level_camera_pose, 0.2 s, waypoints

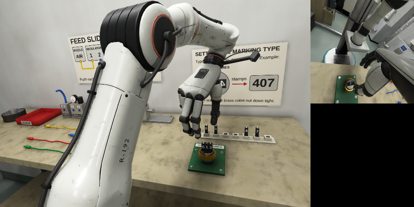R 128 289 557, -1 100 0, -76 -1 -65, 80, tips 21 16 177, 34 117 178, 9 117 178, -14 57 94, -30 56 84. Base. Camera 1331, -4 33 94, 99 11 0
R532572389499600500424499435080t500500500i500500500m500500500r500500500l500500500 B500500500

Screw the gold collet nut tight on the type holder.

done
